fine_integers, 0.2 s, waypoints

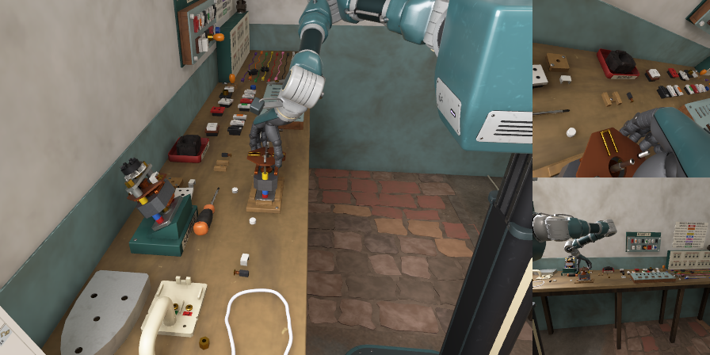R 433 -189 921, 0 0 -100, 65 -76 0, 82, tips 15 0 125, 21 96 126, 4 97 125, -13 93 121, -28 94 107. Base. Camera 346 686 1375, 9 -86 -51, -99 -10 0
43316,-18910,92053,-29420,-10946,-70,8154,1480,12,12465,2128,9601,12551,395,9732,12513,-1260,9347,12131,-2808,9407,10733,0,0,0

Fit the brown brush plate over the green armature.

43288,-18920,91498,-29419,-10944,-67,6702,1435,1706,12503,2091,8619,12657,394,9350,12527,-1197,8993,12147,-2799,9413,10730,0,5,0
